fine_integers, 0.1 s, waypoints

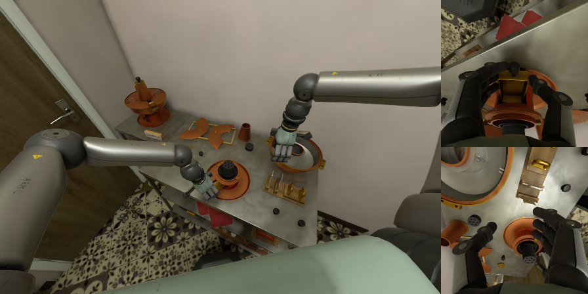R 506 -340 214, 0 1 -100, -96 28 0, 64, tips 0 -41 145, 23 40 147, 0 40 146, -23 39 146. L 461 -14 48, 10 -23 -97, 90 44 -2, 50, tips 0 33 145, 23 -19 144, 0 -35 147, -23 -35 147. Base. Head -10 48. Camera 132 -15 729, 65 -11 -75, -17 -99 0
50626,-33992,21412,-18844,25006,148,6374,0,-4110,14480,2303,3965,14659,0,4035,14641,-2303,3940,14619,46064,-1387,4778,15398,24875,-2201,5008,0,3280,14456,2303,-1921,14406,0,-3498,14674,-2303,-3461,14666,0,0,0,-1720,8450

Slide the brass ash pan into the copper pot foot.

50652,-33899,21411,-18852,25011,144,6504,0,-4194,14479,2303,3960,14663,0,4081,14684,-2303,3975,14621,45919,-2120,4830,14485,25333,-2077,3580,0,1182,13886,2303,-1926,14373,0,-1744,14390,-2303,-1783,14364,9,32,1,-1720,8450
